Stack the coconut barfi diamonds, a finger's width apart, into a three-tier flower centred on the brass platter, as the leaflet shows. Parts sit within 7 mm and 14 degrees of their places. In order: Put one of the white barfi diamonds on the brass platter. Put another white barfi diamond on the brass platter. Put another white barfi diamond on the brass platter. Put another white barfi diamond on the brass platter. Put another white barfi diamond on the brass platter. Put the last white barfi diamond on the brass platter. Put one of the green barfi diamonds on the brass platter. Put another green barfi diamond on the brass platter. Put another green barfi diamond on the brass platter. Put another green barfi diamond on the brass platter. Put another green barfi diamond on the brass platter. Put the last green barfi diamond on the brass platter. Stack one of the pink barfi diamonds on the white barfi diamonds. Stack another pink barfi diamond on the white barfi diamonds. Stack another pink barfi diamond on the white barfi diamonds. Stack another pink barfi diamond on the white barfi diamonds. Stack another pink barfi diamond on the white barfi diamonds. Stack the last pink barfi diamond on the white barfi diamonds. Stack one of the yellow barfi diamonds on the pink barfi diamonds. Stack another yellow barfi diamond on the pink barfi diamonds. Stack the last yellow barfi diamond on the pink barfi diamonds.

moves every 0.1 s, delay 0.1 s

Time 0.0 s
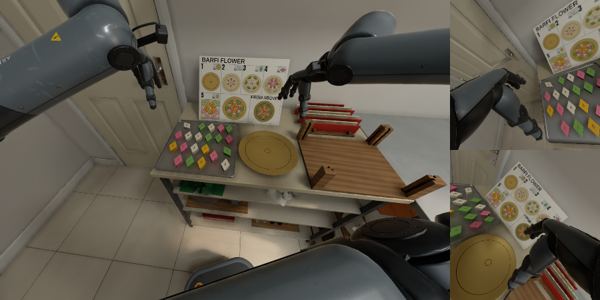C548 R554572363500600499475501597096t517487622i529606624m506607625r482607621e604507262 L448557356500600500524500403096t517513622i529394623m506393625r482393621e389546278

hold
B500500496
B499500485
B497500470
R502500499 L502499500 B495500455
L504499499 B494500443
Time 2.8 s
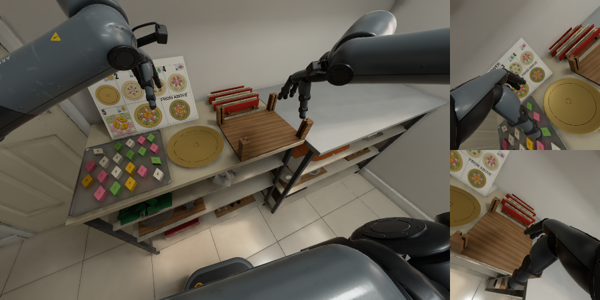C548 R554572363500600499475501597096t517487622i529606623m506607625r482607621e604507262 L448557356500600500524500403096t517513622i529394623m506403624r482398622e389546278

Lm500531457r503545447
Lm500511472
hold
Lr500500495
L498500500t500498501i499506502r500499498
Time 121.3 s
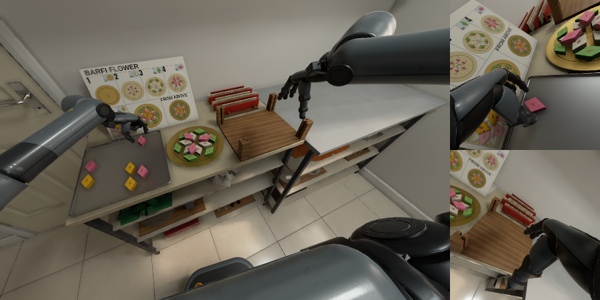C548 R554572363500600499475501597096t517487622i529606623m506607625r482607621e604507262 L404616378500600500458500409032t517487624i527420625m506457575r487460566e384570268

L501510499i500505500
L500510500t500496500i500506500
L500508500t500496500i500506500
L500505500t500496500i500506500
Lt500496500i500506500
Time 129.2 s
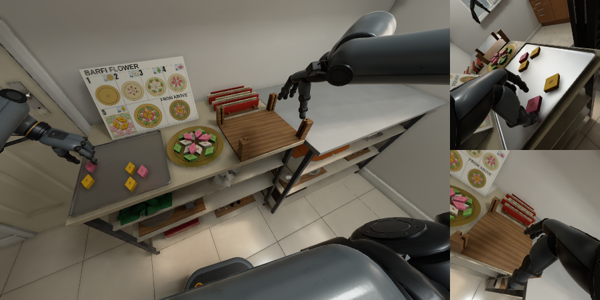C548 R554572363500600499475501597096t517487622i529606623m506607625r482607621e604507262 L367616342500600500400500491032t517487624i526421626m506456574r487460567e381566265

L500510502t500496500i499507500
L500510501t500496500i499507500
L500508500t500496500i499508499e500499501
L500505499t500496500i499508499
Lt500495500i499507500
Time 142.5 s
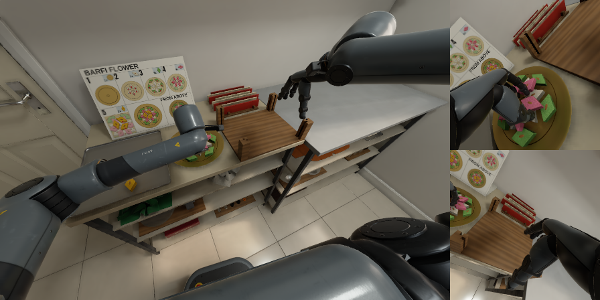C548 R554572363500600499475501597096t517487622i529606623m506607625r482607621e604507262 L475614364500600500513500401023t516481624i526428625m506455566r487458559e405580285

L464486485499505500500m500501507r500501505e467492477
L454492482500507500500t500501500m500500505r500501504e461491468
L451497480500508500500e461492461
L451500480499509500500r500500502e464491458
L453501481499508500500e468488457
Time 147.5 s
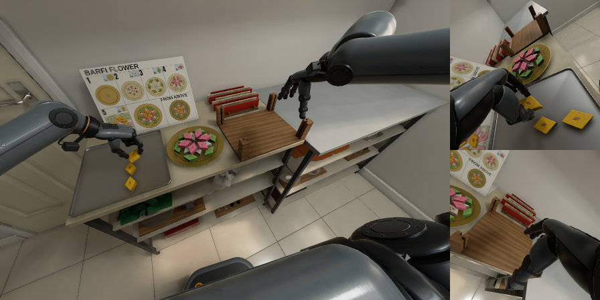C548 R554572363500600499475501597096t517487622i529606623m506607625r482607621e604507262 L419606345500600500420500440016t516478624i525436625m506455565r487458558e372561245

L550498522501513499500e518510543
L550498522501513499500e521507542
L548497521500513500500e525506542
L549497522500514500500e529505541
L549497522501513500500e531502538
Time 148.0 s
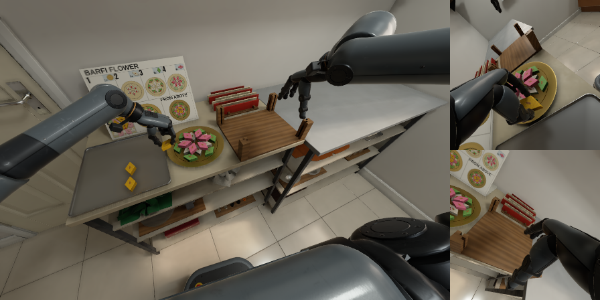C548 R554572363500600499475501597096t517487622i529606623m506607625r482607621e604507262 L446605358500600499407499462016t516478624i525436625m506455565r487458558e384567269

L548498521501513500500e535501537
L544501519501513500500e536500533
L538506516501513499500e535500528
L526510512500510499500
L515513507500507500500
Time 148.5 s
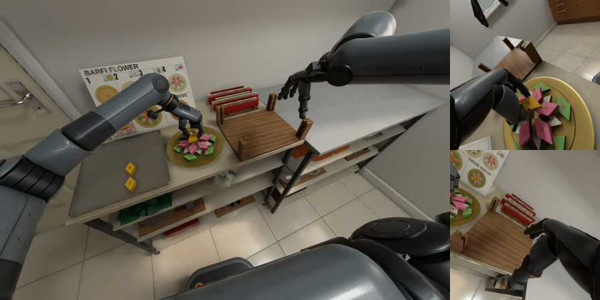C548 R554572363500600499475501597096t517487622i529606623m506607625r482607621e604507262 L470607368500600499401500487016t516478624i525436625m506455565r487458558e403567288

L506510503501504500500
L501506500
hold
hold
hold
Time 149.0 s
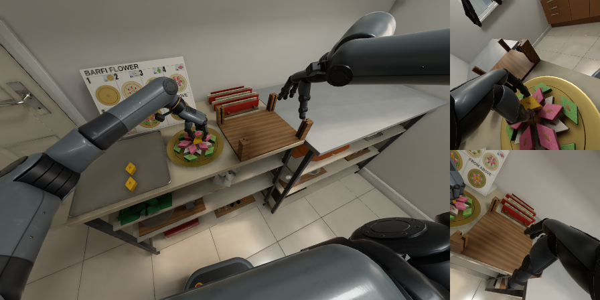C548 R554572363500600499475501597096t517487622i529606623m506607625r482607621e604507262 L473610369500600500400500491016t516478624i525436625m506455565r487458558e408569291

hold
L500502500500499500500
L501504500
L501505499
L500505499t503491499
L500506500
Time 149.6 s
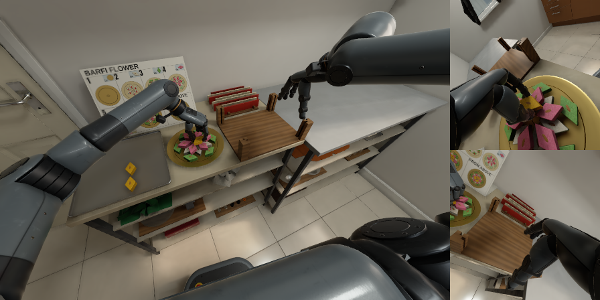C548 R554572363500600499475501597096t517487622i529606623m506607625r482607621e604507262 L473612369500600500400500491016t516478624i525436625m506455565r487458558e408569291

L500505500
L500503500
hold
hold
L500500500
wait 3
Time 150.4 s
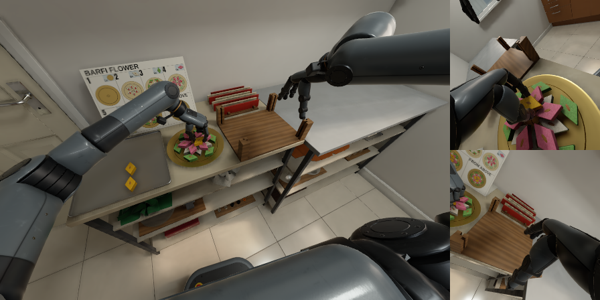C548 R554572363500600499475501597096t517487622i529606623m506607625r482607621e604507262 L473613369500600500400500491016t517478624i525436625m506455565r487458558e408570291

L500501500t501493499i499507498
L499502500t501497499i500503499
Lt500501500i500499500
L500501500t500501500i500499500
L500499500t500502500i500498500
L500495500t500502500i500498500
L499488499t500505500i500494500m500500501r500500501
L496483497t500508500i501489500m500501505r500501504
L484483487t500508500i501488500m500501507r500501505
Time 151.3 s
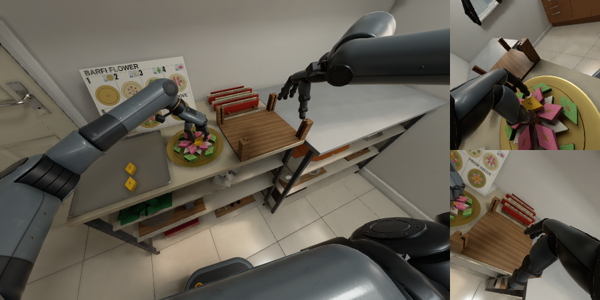C548 R554572363500600499475501597096t517487622i529606623m506607625r482607621e604507262 L473610369500600500400500490023t517483624i526430626m506455566r487458559e408569291

L471487476t500504499i501492499m500500506r500501505
L462494469t500500499m500500504r500501504
L460499468t500499500m500500503r500501503e464500467
L460503467t500499500e467499466
L460503467e470499464
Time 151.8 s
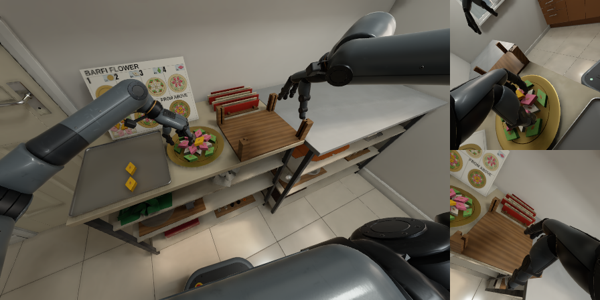C548 R554572363500600499475501597096t517487622i529606623m506607625r482607621e604507262 L457606357500600501400500490033t517488623i527420625m506456574r487460566e392569279

L460503467e473497463
L460503467
L459504467
L459504468499501500500
L460505468
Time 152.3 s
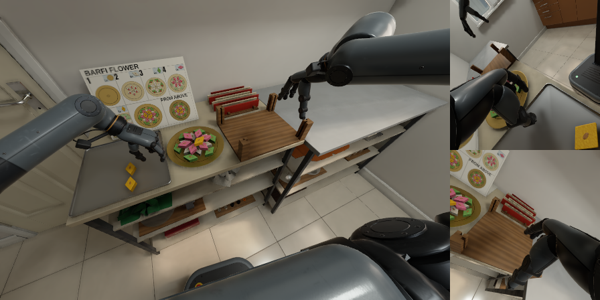C548 R554572363500600499475501597096t517487622i529606623m506607625r482607621e604507262 L433608337500600501400500490032t517487623i527420625m506456575r487460566e377567257

L462508468
L468514473
L475518480e495493477
L485516489e498496489
L494510496e500499498
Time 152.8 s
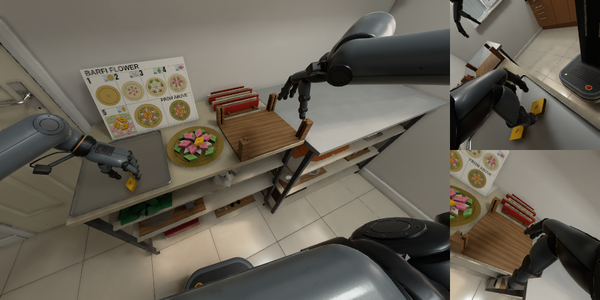C548 R554572363500600499475501597096t517487622i529606623m506607625r482607621e604507262 L416615323500600501400500491032t517487623i527420625m506456575r487460566e371562239

L499505500
hold
hold
hold
L500503500t500495500i500505500
L501506500500501500500
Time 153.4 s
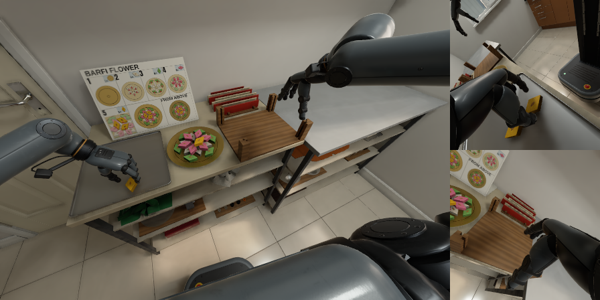C548 R554573363500600499475501597096t517487622i529606623m506607625r482607621e604507262 L415617323500600500400500491032t517487623i527420625m506456575r487460566e371563238

L501509500i500505500
L500510500t500496500i500504500
L499508500i500504500
L500505500t500497500i500504500
Lt500496500i500504500
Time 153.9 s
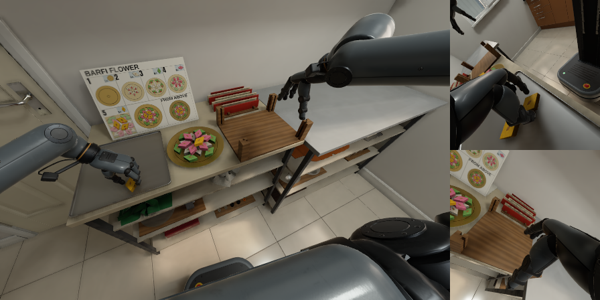C548 R554572363500600499475501597096t517487622i529606623m506607625r482607621e604507262 L415621323500600500400500492022t517481623i526427625m506456575r487460566e372565238

L500501500t500496500i500504500
Lt500496500i500504500
L500499499t500496500i500504500
L500491499t500499500i500501500
L501482501t501496499i500504499m500500499r500500499
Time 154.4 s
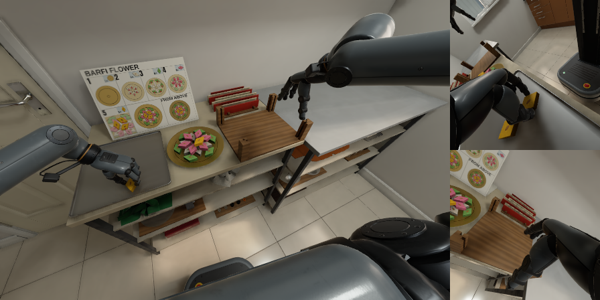C548 R554572363500600499475501597096t517487622i529606623m506607625r482607621e604507262 L415622323500600500400500492016t517477624i525432625m506456575r487460566e372565238

L504476505500497501500t501494499i500506499m500500497r500500497
L508475509500492501500t500493499i499507499
L515478517500488500500m500500497r500500497
L522484525500484499500t501493499m500500497r500500497
L529491531500483500500m500500497r500500497
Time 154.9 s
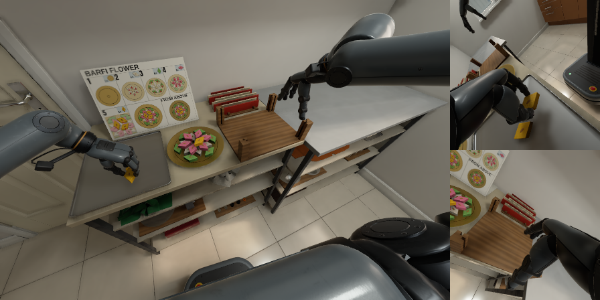C548 R554572363500600499475501597096t517487622i529606623m506607625r482607621e604507262 L419610327499600500402499481014t516476623i525433625m506456572r487460563e372562241

L533495535500483500500m500500497r500500497
L534497537501483500500e509507529
L534497537501483500500i499507498m500500497r500499498e511504531
L534497537501483500500
L534497537501482500500
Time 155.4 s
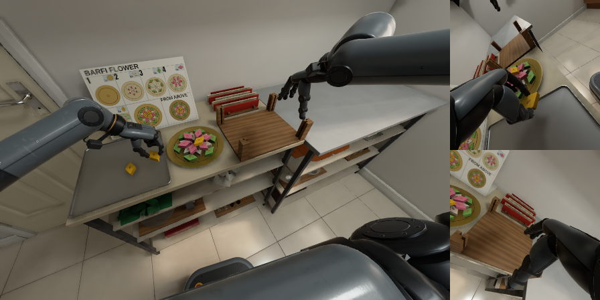C548 R554572363500600499475501597096t517487622i529606623m506607625r482607621e604507262 L436607346500600499413499451014t516476624i525433625m506456567r487460559e376565256

L534497537502482500500m500499499r500499499
L534497537502483500500
L534497537501483500500
L533498536501483500500
L530501533501483501500
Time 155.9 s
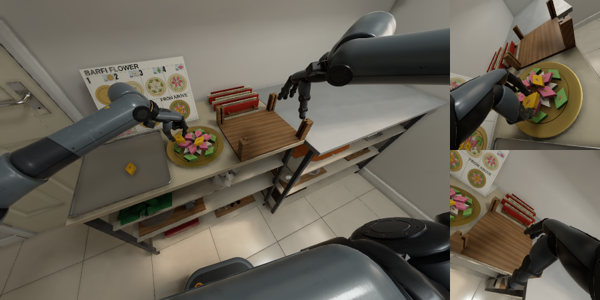C548 R554572363500600499475501597096t517487622i529606623m506607625r482607621e604507262 L453605364500600499431499427015t516476624i525433625m506455565r487458558e388568275

L526504528501483501500
L518508519502486500500
L510510511502490500500
L504509505
L501506501
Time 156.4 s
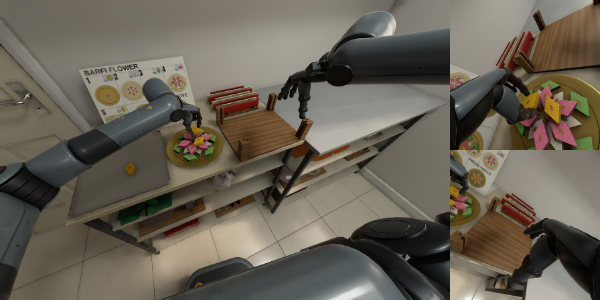C548 R554572363500600499475501597096t517487622i529606623m506607625r482607621e604507262 L467607379500600500457500410015t516476624i525433625m506455565r487458558e401570286

L500503500500499500500
hold
hold
hold
L499501500
L498503499500499500500
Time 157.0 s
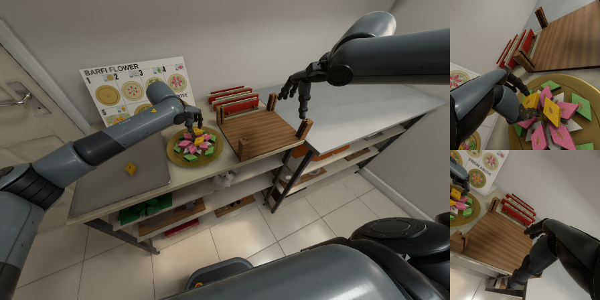C548 R554572363500600499475501597096t517487622i529606623m506607625r482607621e604507262 L468609380500600500458500409015t516476624i525433625m506455565r487458558e401571286

L499505499500498500500
L500505500
L500505500
L500506500
L500506500
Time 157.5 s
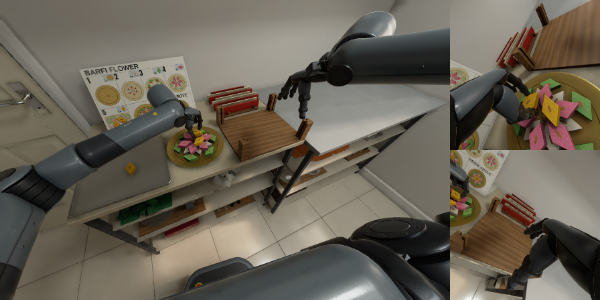C548 R554572363500600499475501597096t517487622i529606623m506607625r482607621e604507262 L467611379500600500460500408015t516476624i525433625m506455565r487458558e401572286

L500505499
L500505499
hold
hold
hold
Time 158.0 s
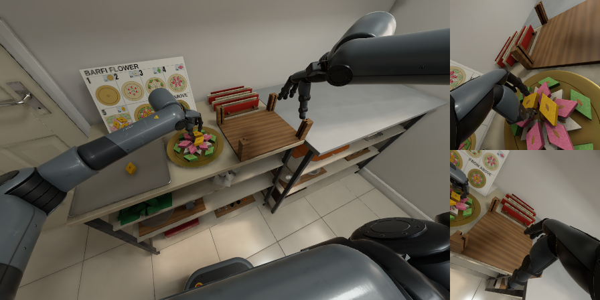C548 R554572363500600499475501597096t517487622i529606623m506607625r482607621e604507262 L467613379500600500460500408015t516476624i525434625m506455565r487458558e401573286

Lt502496499i500504499
Lt501499500i500501500
L500501500t500501500i500499500
L500500500t500501500i500498500
L500498500t500502500i500498500
L500495500t500503500i500498500
L499489500t500506500i501493500m500501502r500501502e498492501
L496484497t500509500i501490500m500501505r500501505
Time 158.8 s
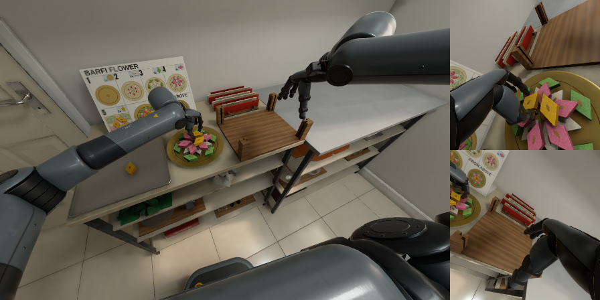C548 R554572363500600499475501597096t517487622i529606623m506607625r482607621e604507262 L467612379500600500460500408020t516479624i526430625m506455565r487458558e401573286

L483483488m500500506r500501505
L469487479m500500506r500500506
L461494474m500500505r500500504
L458499471499501500500r500500503
L458502471t501500500
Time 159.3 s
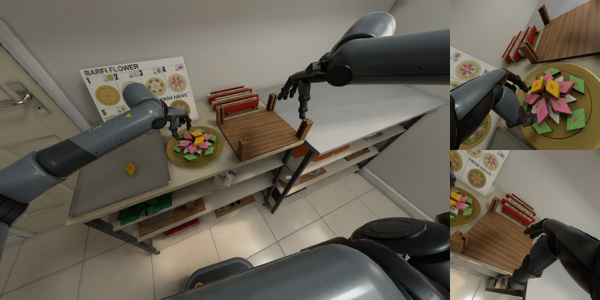C548 R554572363500600499475501597096t517487622i529606623m506607625r482607621e604507262 L453606370500600500460500408032t516487624i526421625m506456574r487459565e391570277

L459503471e473490463
L458503471
L458503471500501500500
L457503471
L457503471
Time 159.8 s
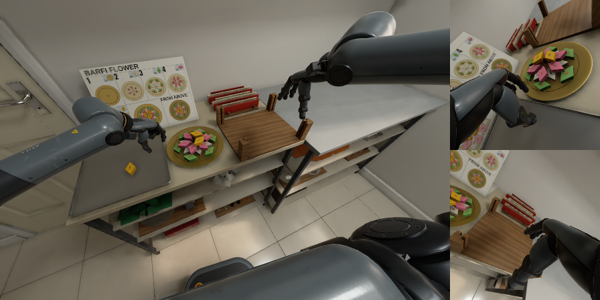C548 R554572363500600499475501597096t517487622i529606623m506607625r482607621e604507262 L430608354500600501458501409032t517487624i526421625m506456575r487459566e376565256

L459505472
L461508473499501500500
L467514477
L475518483
L485516491
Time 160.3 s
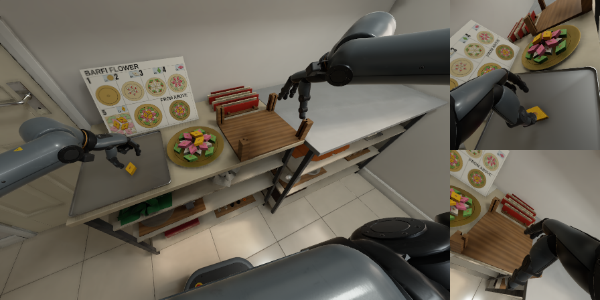C548 R554572363500600499475501597096t517487622i529606623m506607625r482607621e604507262 L409613340500600500458500409032t517487624i526421625m506456575r487459566e370556235

L494510497
hold
L501501500
hold
hold
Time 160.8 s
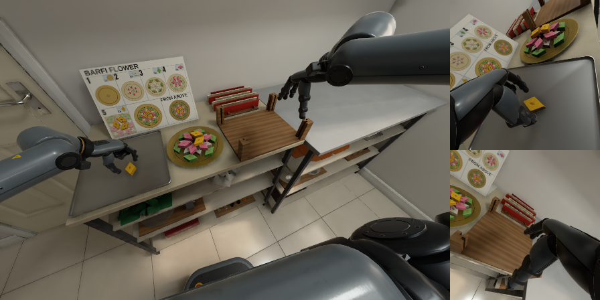C548 R554572363500600499475501597096t517487622i529606623m506607625r482607621e604507262 L407616339500600500458500409032t517487624i526421625m506456575r487459566e370555232

L501503501t500497500i500503500
L501507502t500495500i500505500
L501510501i500505500
L501511500t500496500i500506500
L500508500t500496500i500506500
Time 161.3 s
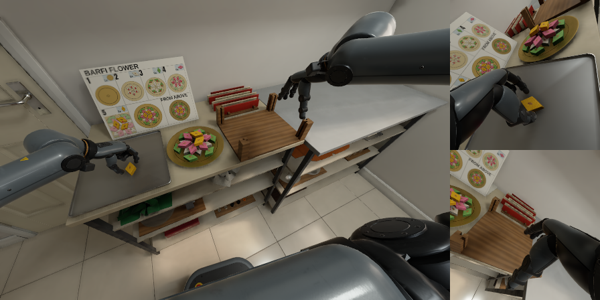C548 R554572363500600499475501597096t517487622i529606623m506607625r482607621e604507262 L407620339500600500458500409026t517483624i526426625m506456575r487459566e370557233

L500505500t500496500i500506500
Lt500496500i500506500
Lt500496500i500506500
Lt500496500i500506500
L500498500t500499499i500503499
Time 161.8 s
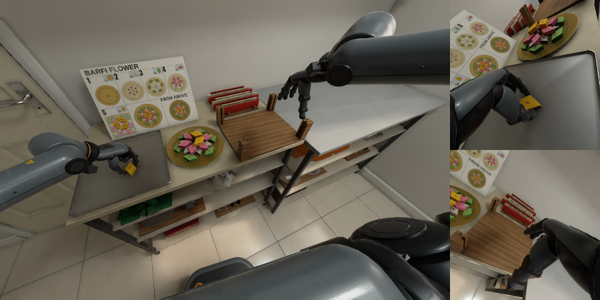C548 R554572363500600499475501597096t517487622i529606623m506607625r482607621e604507262 L407622339500600500458500409017t517478624i525434625m506456575r487459566e370559233

L500491500t500495499i499506498m500500499r500500499
L500482501t501493499i500506498m500500497r500500497
L505476503t501492499i500506498
L512474506m500500497r500500497
L523478513i500507498m500500497r500500497e501501516
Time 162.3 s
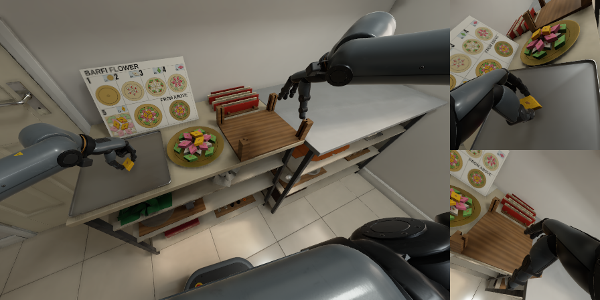C548 R554572363500600499475501597096t517487622i529606623m506607625r482607621e604507262 L409613340500600500458500409016t517478624i525435625m506456572r487459563e370556233

L532484519m500500497
L541489525m500500497r500500497
L546494527
L548496528m500500497r500499498
L547496528
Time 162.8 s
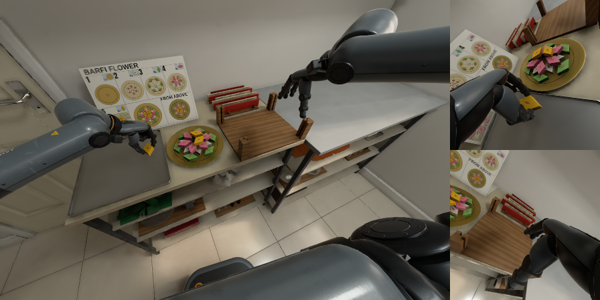C548 R554571363500600499475501597096t517487622i529606623m506607625r482607621e604507262 L429606352500600499458499409016t517478624i525435625m506456568r487459559e374562249

L548495528
L547496527e525506541
L543499524
L536502521
L525507515
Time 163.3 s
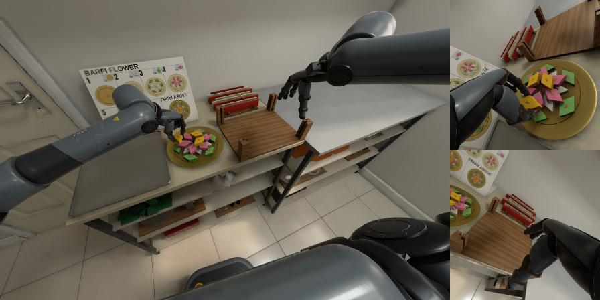C548 R554572363500600499475501597096t517487622i529606623m506607625r482607621e604507262 L455605366500600499458499409016t517478624i525435625m506456566r487458559e386568272

L514509508
L506508503
L501505501
hold
hold
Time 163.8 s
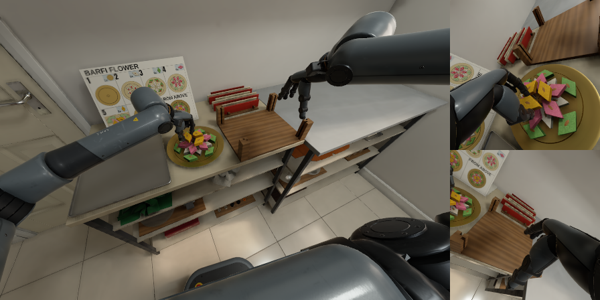C548 R554572363500600499475501597096t517487622i529606623m506607625r482607621e604507262 L460609370500600500458500409016t517478624i525435625m506456566r487458559e392571278

hold
L500501499500498500500
L501503499500496500500
L502505499500497500500
L501505499
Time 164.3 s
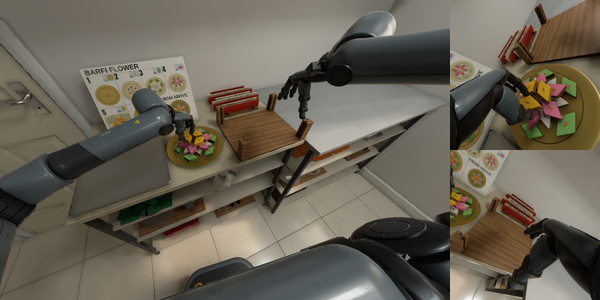C548 R554572363500600499475501597096t517487622i529606623m506607625r482607621e604507262 L461610370500600500461500408016t517478624i525435625m506456566r487458559e392571278

L500505500
L500506500
L500506499
L499505499500499500500
L500504500
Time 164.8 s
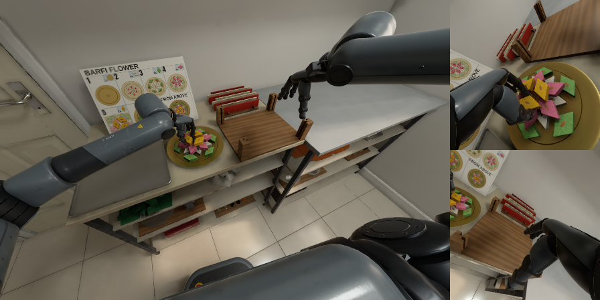C548 R554572363500600499475501597096t517487622i529606623m506607625r482607621e604507262 L461613369500600500461500408016t517478624i525435625m506456566r487458559e393573278

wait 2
Lt502494499i500505499
Lt501497500i500502500
Lt500501500i500499500
L499499500
L499497500t500502500i500498500
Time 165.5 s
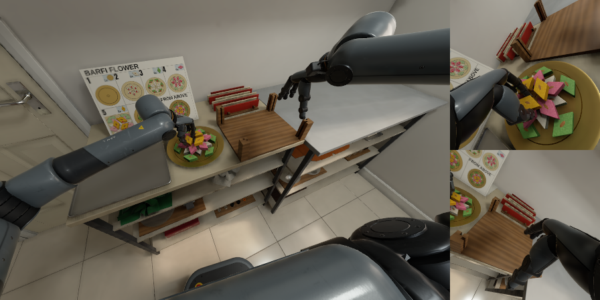C548 R554572363500600499475501597096t517487622i529606623m506607625r482607621e604507262 L461614370500600500462500408016t517478624i525435625m506456566r487458559e393573278

L500495499t500502500i500498500
L500489499t500505500i500495500
L500481499t500509500i501489500m500500504r500501504
L500468497t500507500i501489500m500500506r500501505
L501458493t500503500m500500506r500501506e495479501
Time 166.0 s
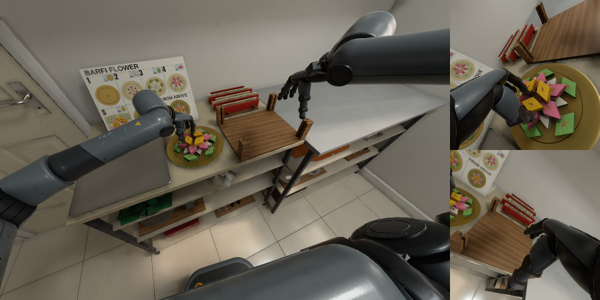C548 R554572363500600499475501597096t517487622i529606623m506607625r482607621e604507262 L461608369500600500462500407025t516484624i526428625m506456567r487459559e392571278

L502454484m500500505r500500504
L502456475r500500503
L502460468m500500502
L502465465
L502472468
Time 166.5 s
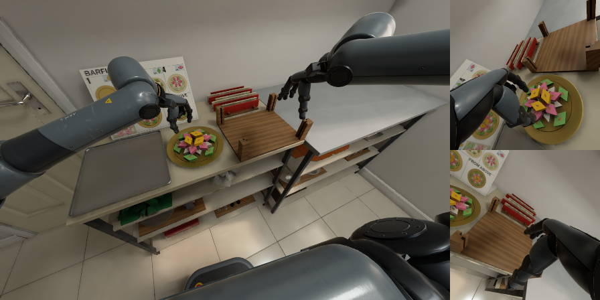C548 R554572363500600499475501597096t517487622i529606623m506607625r482607621e604507262 L461585359500600500462500408032t516487624i527420625m506456574r487460566e387561276

L501478475
L501486485
L501494493
hold
L500499500
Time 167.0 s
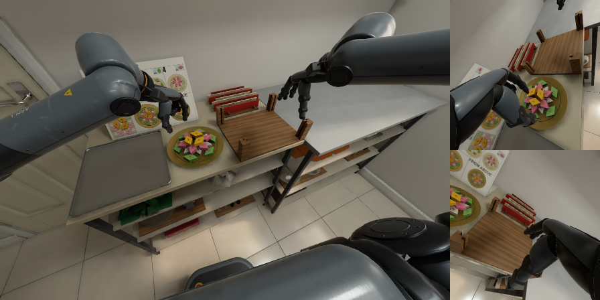C548 R554572363500600499475501597096t517487622i529606623m506607625r482607621e604507262 L462575347500600500462500408032t516487624i527420625m506456574r487460566e384557272

hold
hold
hold
hold
hold
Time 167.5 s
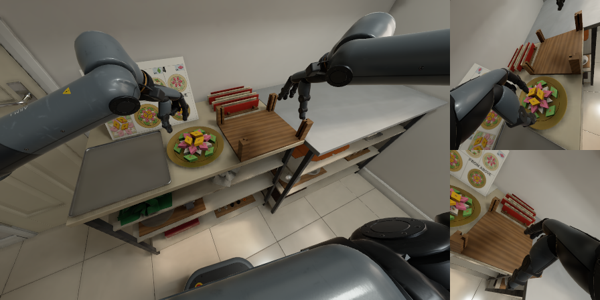C548 R554572363500600499475501597096t517487622i529606623m506607625r482607621e604507262 L462575347500600500462500408032t516487624i527420625m506456574r487460566e384557272

hold
hold
hold
hold
hold
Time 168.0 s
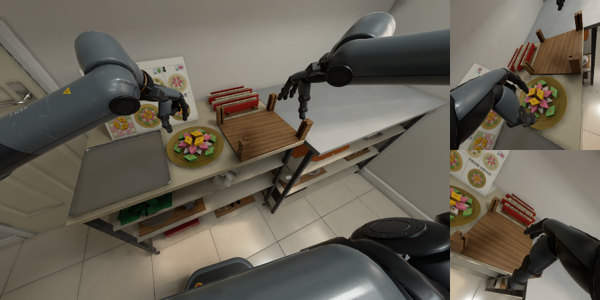C548 R554572363500600499475501597096t517487622i529606623m506607625r482607621e604507262 L462575347500600500462500408032t516487624i527420625m506456574r487460566e384557272

done
